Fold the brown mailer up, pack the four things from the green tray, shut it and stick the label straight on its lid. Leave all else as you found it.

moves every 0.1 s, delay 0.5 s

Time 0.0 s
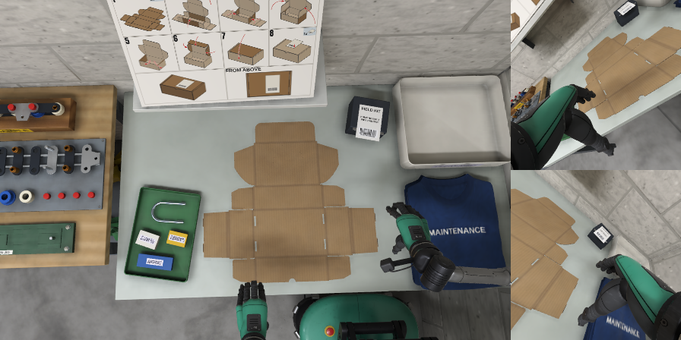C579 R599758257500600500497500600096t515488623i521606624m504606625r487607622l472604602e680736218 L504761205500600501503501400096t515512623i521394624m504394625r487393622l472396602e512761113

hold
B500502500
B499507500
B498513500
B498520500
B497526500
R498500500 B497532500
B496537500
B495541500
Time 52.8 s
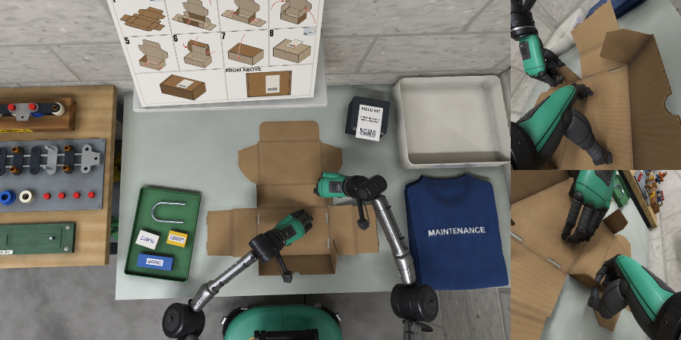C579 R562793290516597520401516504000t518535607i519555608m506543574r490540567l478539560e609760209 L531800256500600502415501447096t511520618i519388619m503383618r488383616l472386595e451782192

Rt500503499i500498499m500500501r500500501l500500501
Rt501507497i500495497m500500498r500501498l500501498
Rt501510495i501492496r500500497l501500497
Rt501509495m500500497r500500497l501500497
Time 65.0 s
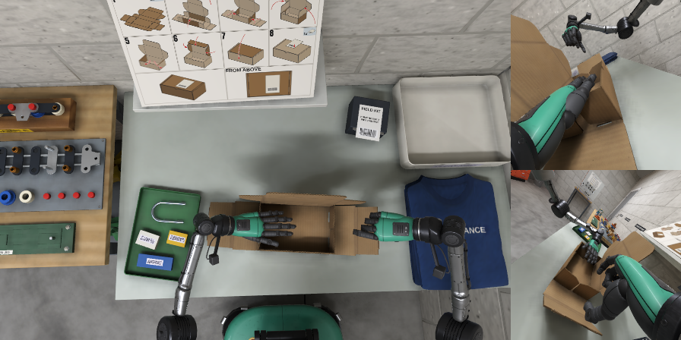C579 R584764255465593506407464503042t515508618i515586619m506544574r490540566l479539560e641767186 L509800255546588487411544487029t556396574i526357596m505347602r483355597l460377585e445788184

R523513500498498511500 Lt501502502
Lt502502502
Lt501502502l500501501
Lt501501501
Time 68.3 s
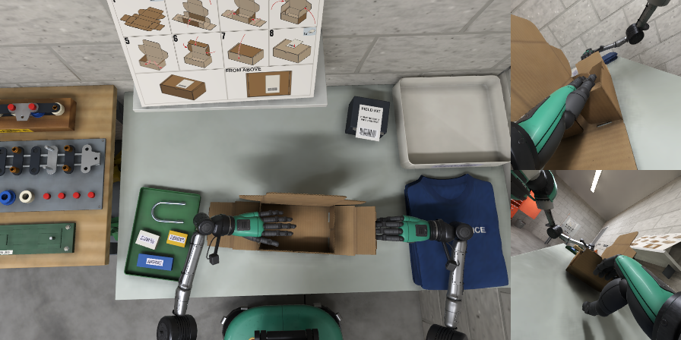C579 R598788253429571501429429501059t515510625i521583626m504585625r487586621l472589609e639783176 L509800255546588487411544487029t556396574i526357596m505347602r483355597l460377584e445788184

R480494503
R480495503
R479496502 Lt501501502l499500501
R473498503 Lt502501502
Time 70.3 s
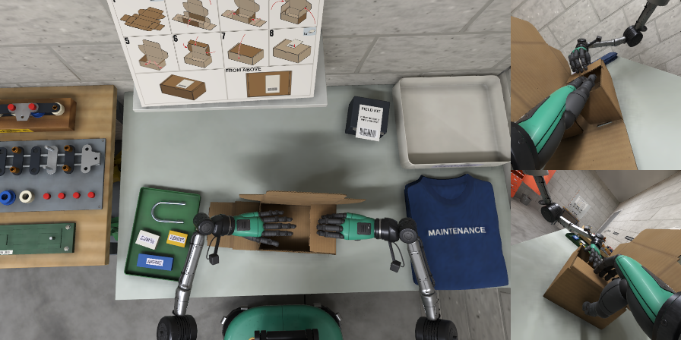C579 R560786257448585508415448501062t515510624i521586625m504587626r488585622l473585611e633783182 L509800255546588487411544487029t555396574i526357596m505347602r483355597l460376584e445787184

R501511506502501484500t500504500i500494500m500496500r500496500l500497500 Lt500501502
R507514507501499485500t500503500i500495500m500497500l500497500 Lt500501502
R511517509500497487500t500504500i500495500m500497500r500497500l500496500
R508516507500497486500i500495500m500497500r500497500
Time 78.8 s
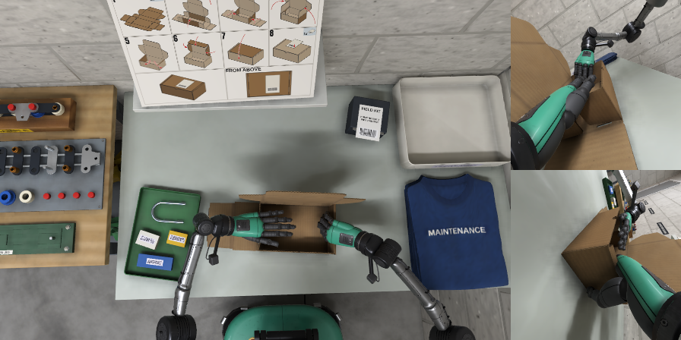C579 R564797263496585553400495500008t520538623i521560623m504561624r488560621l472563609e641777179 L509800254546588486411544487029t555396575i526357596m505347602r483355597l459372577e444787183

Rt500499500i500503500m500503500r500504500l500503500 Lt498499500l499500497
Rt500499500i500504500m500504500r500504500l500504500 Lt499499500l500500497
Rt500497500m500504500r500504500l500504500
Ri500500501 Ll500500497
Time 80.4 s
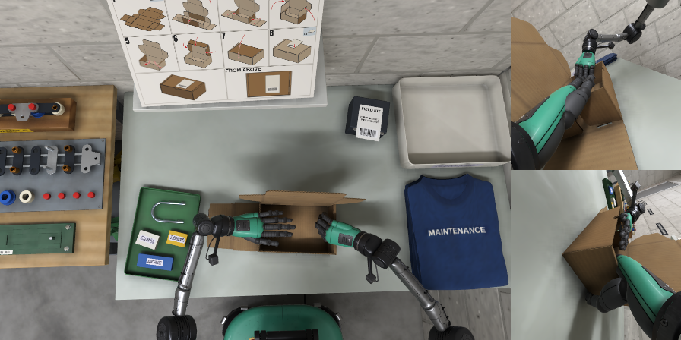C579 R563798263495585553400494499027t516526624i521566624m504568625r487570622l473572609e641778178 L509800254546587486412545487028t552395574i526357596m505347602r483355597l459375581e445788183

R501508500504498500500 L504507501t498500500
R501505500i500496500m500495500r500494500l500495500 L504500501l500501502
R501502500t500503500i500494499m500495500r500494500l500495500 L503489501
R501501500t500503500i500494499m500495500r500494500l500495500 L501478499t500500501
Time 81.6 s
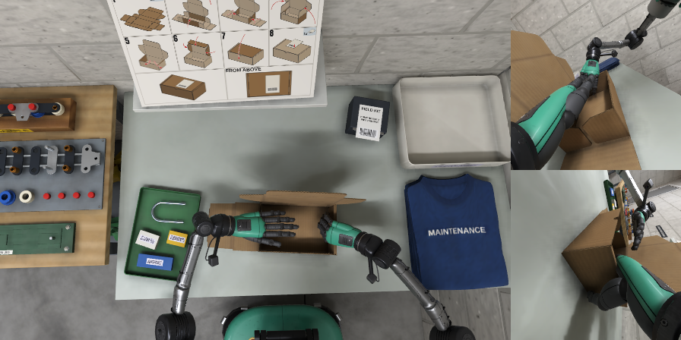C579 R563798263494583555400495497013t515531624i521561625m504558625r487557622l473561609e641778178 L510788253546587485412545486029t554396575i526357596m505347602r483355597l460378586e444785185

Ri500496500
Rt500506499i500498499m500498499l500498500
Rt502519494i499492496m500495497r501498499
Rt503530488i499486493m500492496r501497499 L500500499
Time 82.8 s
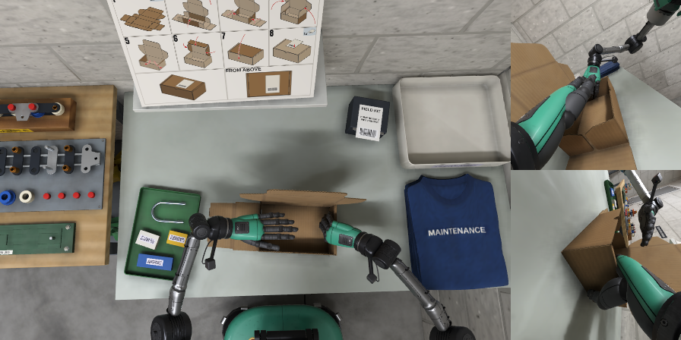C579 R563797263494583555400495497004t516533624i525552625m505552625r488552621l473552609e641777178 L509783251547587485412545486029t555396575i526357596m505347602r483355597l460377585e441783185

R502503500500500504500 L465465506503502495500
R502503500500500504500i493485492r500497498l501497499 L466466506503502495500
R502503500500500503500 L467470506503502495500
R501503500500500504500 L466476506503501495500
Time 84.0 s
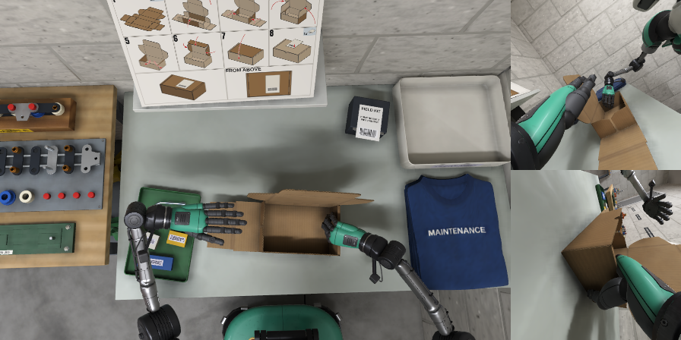C579 R564797263485581556401484497004t516533624i522552625m505552625r488552621l473551609e643779174 L474755257561578491421561498029t555396575i526357596m505347602r483355597l460377585e436768191

R503502500501500511500 L490527502502502497500
R502502500500500508500 L491519501502501498500
R501502500
L499501500
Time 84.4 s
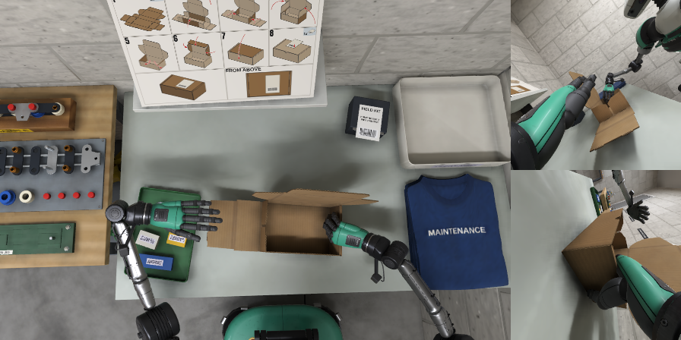C579 R564797263480580556403477497003t516534624i523552625m504552625r488552621l473551609e644779172 L460765260567574493426567502029t555396575i526357596m505347602r483355597l460377585e436764193

hold
hold
Lt505502501i500502503
Lt520521513i498510512m500507507r500503503l500500501
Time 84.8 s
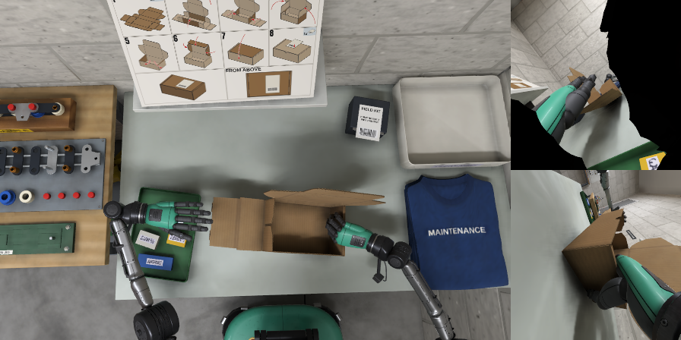C579 R565797263470576557406465496003t516534624i523552625m504552625r488552621l473551609e644782168 L454775261571570494430571506029t555396575i526357596m505347602r483355597l460377585e436759195

Lt520550532i497519519m500522517r502512512l502503504
Lt496578545i496528521m499532520r503520516l506509510
Lt452592538i496527516m499531514r504525517l509515515
Rt502532485l503498499 Lt442571520m500523508r503527514l508512511
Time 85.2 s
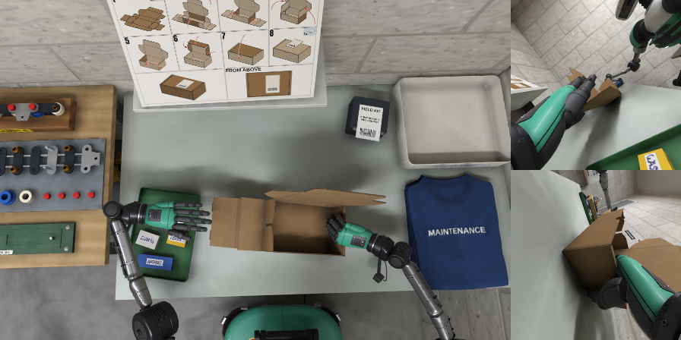C579 R565797263469576557406465496003t516534624i522552625m504552625r488552621l473551609e644782168 L454775261570571494430571506029t555396575i526357596m505347602r483355597l460377585e436759195

Lt456539503i499510504m500515503
Lt481517497i500504502m500509501
Rl501499499 Lt493506498l502504503
hold
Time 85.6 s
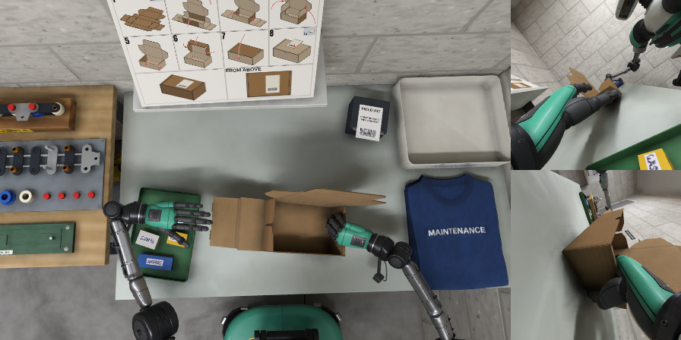C579 R565797263469576557406465497003t516534624i522552625m504552625r488552621l473551609e644782168 L454775261570571494430571506064t570455613i523380617m504373621r485370611l464382591e436759194

hold
L503499502500501500500t499496501i500507501m500504500r500504500l501503502
L504498504t500490501i500513501m500510500r500509500l501506503e501486506
L509504503t500485501i500515501m500513500r500512500l500509504e496494499
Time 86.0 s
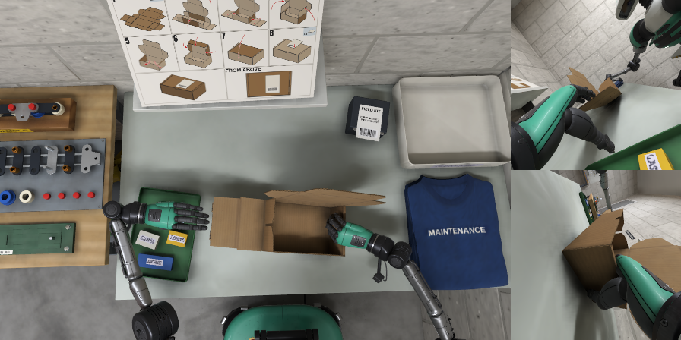C579 R565797263469576557406465497003t516534624i523552625m504552625r488552621l474551609e644782168 L454775261570571494430571506096t517510624i521394624m504393625r487392622l470393600e436759194

L515514500t500487500i500512500m500513500r500511500l500508504e491511492
L520519498t499490500i500505500m500511500r500511500e491518489
L519517499i500504500m500505500r500504500l500507503e494515491
R499502500500500502500l500500499 L518503500t500496500i500501500r500505500l501507502
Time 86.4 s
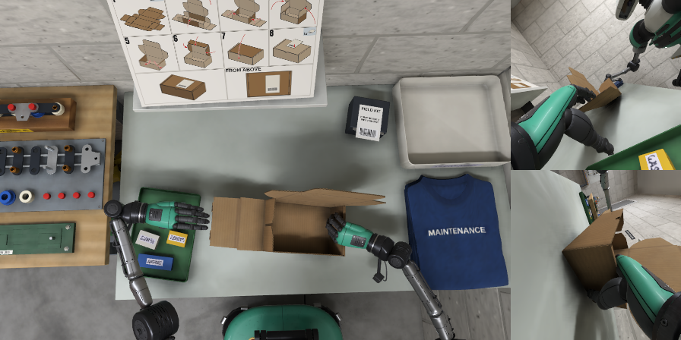C579 R565797263469576557406465497003t516534624i523552625m504552625r488552621l474551609e644782168 L455775262570571493430571507096t515510624i521399625m504396625r487395622l472397603e436758195

R497503500501500504500i497487494m500494497 L518490500t500499500i500502500m500498501
R498504500 L514482500
R498504500501499504500i499488495 L512480500
R498504500501499504500i503491496l501499500 L512482500m499500501
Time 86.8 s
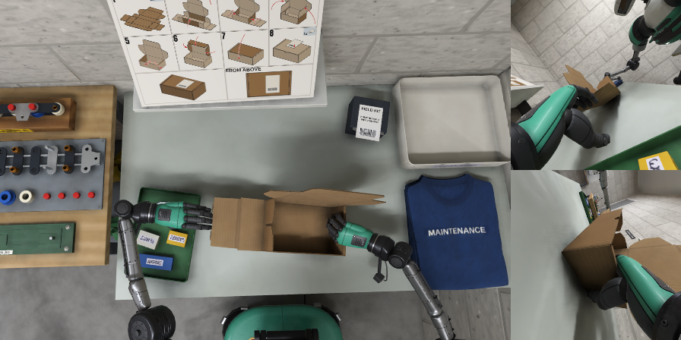C579 R566797263470577557406465497004t516533624i522551624m505551624r488551621l474551609e644782168 L460780262571570494430571507065t515494624i521412625m504415624r487411622l472405607e434760193

L513484500
R497504500i500488495 L513485500
L513486500
R496504500501499498500 L514491500
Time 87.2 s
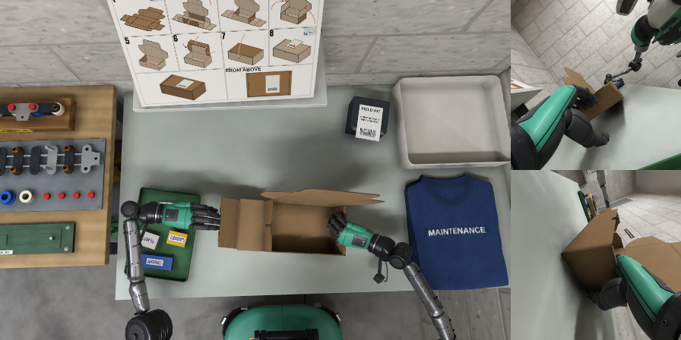C579 R566797263469576557407464498004t515532624i517551624m504551625r488552621l473553608e644782168 L466775261571570494430571507063t515492624i521414625m505414625r487413622l473412609e431762190

R494503500501499493500 L516499500
R492503500500499490500m501492496l499498499 L514509500m500501500e499503498
R492503501500499488500 L512516500e499504498
R493504500500499487500 L511519500
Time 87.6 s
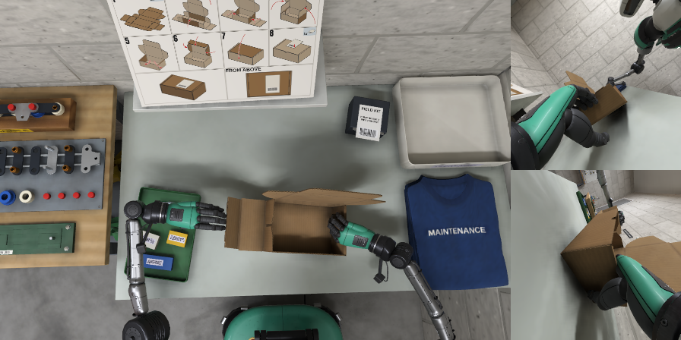C579 R566797263468576557407462498004t515533624i519551624m504551625r488552621l473553609e644782167 L471768261571570494430571507063t515492624i521414625m504414626r487413622l473412609e430761189

R493505500500500487500 L513519500
R494509500500500489500 L516514500m500499500
R496513500500500492500 L520509499
R497513500 L524502499i500499500m500498500
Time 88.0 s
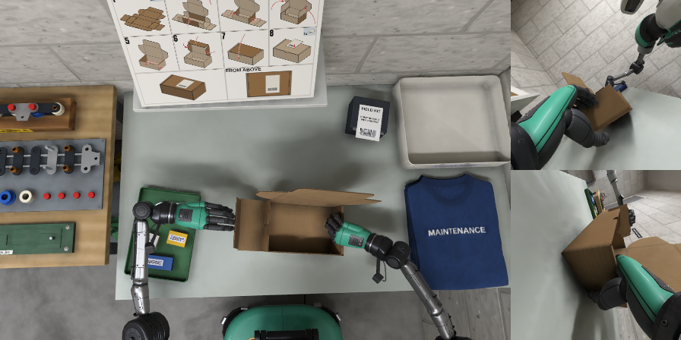C579 R565797263477580556403474497004t515533624i519552625m504552625r488552621l473552608e644780170 L477769261570571494430571507063t515492624i521414625m504415625r487413622l473412609e429762188

R498513500500499499500t504533485i501485492l501500500 L528497499
L531494500
L532495499e503501503
L530501499e504502503
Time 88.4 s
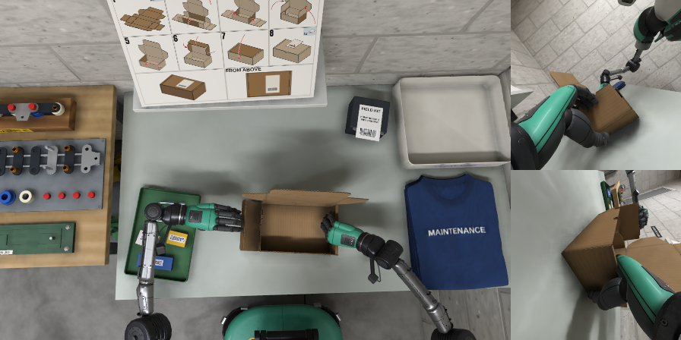C579 R563798263492583556400492498004t515533624i519551625m505551625r488552621l472552608e642778176 L484776260570571494430571507062t515492624i521415625m504415625r487413622l473412609e430765187

L526508499t500502500i500499500m500498500r500499500e505505502
L521516500502498499500m500497500e502510497
L515521500503496499500t501500500i500501500m500499501r500501500e499511494
L510517501503497505500t500499500i500501500r500501500
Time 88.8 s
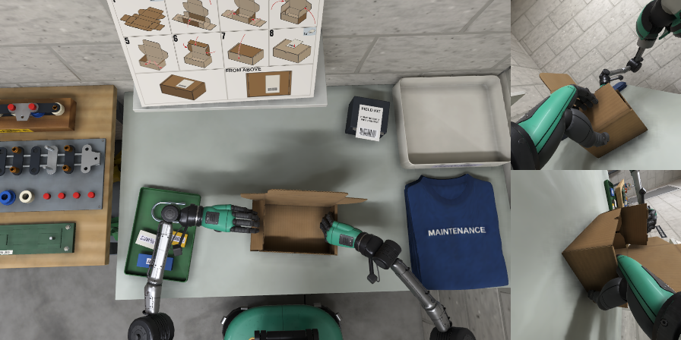C579 R563798263494583555400495497003t514533624i518551624m505551625r488552621l473553608e641777178 L496774259570571494430571507063t515492624i521414625m504414625r487413622l473412609e431767188

L507511503502499511500m500501501
L505508504502500514500
L505508504501500514500
L503505504501500509500m500502500
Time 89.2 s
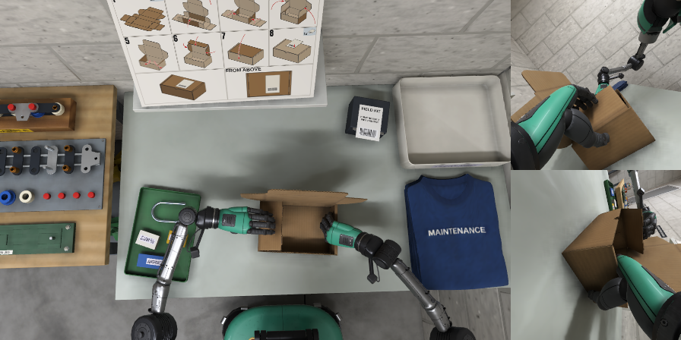C579 R563798263494583555400495498003t514533624i517551624m505551625r488552621l473553608e641777178 L506779259571571496430571507066t515494624i521413625m504413625r487413622l473412609e433769188

Lm500502499
hold
hold
L501505503500499507500m500501500r500504500l500504500
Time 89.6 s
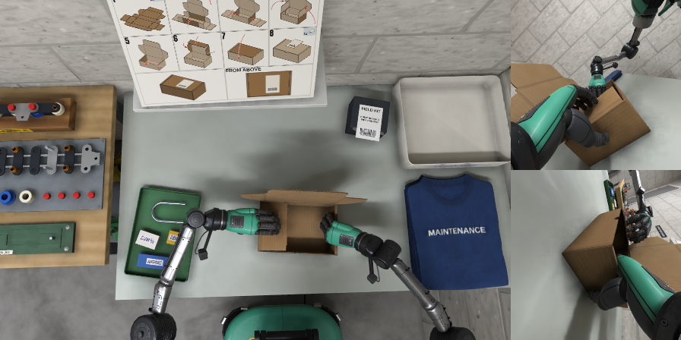C579 R563798263494583555400495498003t514533624i517551624m505551625r488552621l473553608e641777178 L509784259559581500420559508064t515493624i521414625m504412626r487413622l473412609e433768188

L502508505501499513500t500492500i500504500m500502500r500506500l500505500
L504509506501499514500
L504509505501499514500i500505500m500502500l500502500
L502510505502499515500t500494500i499505500m500503500r500503500l500503500
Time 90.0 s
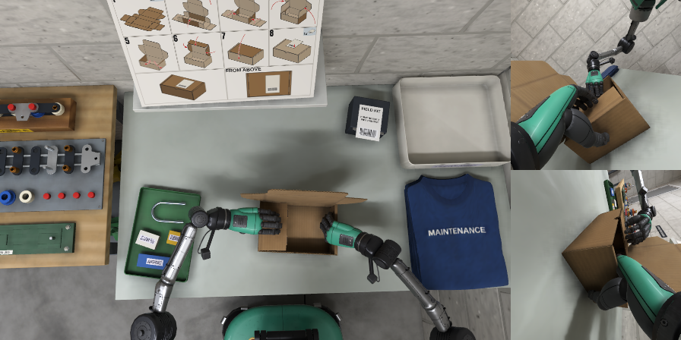C579 R563798263494583555400495498003t514533624i517551624m505551625r488552621l473553608e641777178 L509784260555584500417555509064t515493624i521414625m504413625r487413622l473412609e433767189

L500511505502500515500i499505500m500504500r500503500l500503500e504487508
L500512505501500515500t500495500i499505500m500504500r500504500l500504500e505487508
L499512505502500515500t500495499i500506500m500504500r500504500l500504500
L495515508507501513500t500495499i500506500m500504500r500504500l500504500
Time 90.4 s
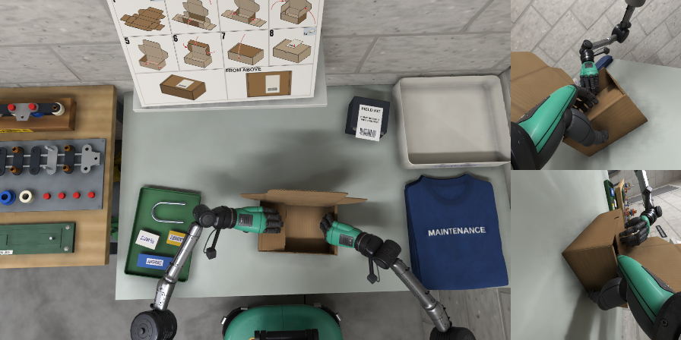C579 R563798263494583555400495498003t514533624i517551624m505551625r488552621l473553608e641777178 L510787261540592502409540508057t515488625i522416625m504415625r487419622l473417609e434764191

L492516510512502512500t500495499i500506500m500504500r500504500l500503500
L495514507509502514500t500496500i500506500m500503500r500504500l500503500
L500510504504501516500t500496500i500506500m500503500r500503500l500503500
L502506502501500511500t500495499i500506499m500504499r500503500l500504500
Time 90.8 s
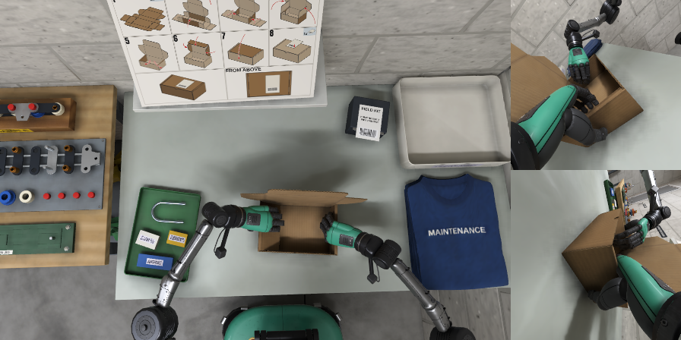C579 R563798263494583555400495498003t514533624i517551624m505551625r488552621l473553608e641777178 L509792262518598504402518508048t515483625i521420625m504419625r488423622l473421609e436759195

Lt500495499i500506499m500504499r500503500l500504500
Lt500497500m500503500r500503500
Lt500499500i500505500l500502500
Lt500499500i500506500m500501500r500502500
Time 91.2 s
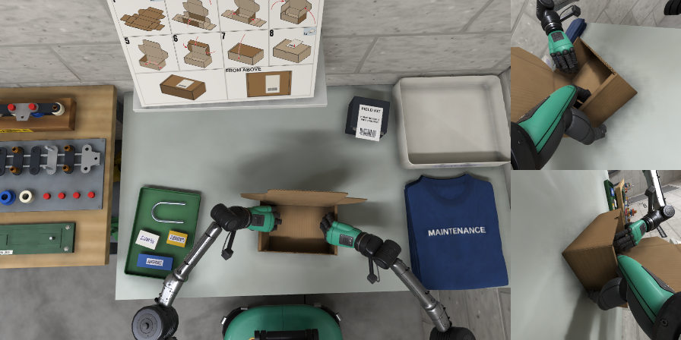C579 R563798263494583555400495497003t514533624i517551624m505551625r488552621l473553608e641777178 L506797265498599516401496512038t515477624i521424625m504424625r488428622l473425609e437756196

Lt500498500m500502500r500502500l500502500
L497506502499500497500t500497500i500507500
L495506502499500489500t500495499m500503500
L495505502499500488500t500494499i500508499r500502500l500502500
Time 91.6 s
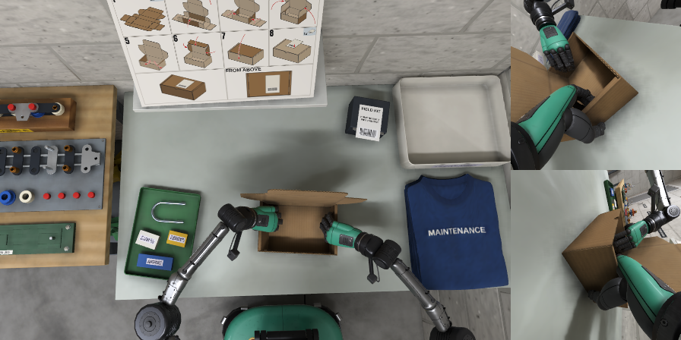C579 R563798263494583555400495497003t514533624i517551624m505551625r488552621l473553608e641778178 L507797265492598517401490512031t516473623i521426625m504428625r488431622l473429609e439754198

Lt500492498i500509498m500504499r500503499
Lt501492498i499510498m500504499l500502500
Lt501491498m500504499r500503499
L498503502t501490497i499510498m500504499
Lt501489497i500511498m500504499l500501500
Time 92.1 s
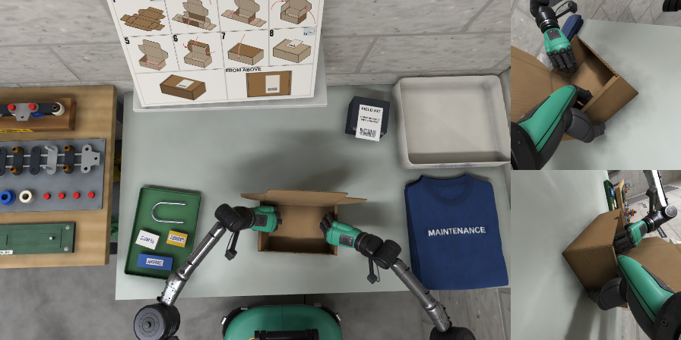C579 R563798263494583555400495497003t514533624i517551624m505551625r488552621l473553608e641778178 L507797265500599516401498512029t516472623i521427626m504429625r488433622l473431609e437756196

Lt501488497m500505499
L498503502500500503500t501487497i500512498r500503499
L496503502500500511500t501486496i499513497e504489505
L495504502500499513500t501485496m500506499e505487507
